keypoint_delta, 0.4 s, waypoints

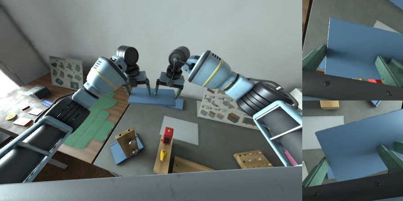R 82 366 414, -15 99 1, -98 -15 9, 102. L -66 366 428, 15 99 -2, 98 -15 -8, 103. Base. Head -3 45. Camera 1423, 0 70 71, 100 0 0

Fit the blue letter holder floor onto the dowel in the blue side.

R496498498486501502496494499 L507497497502496500513502501 B465464508
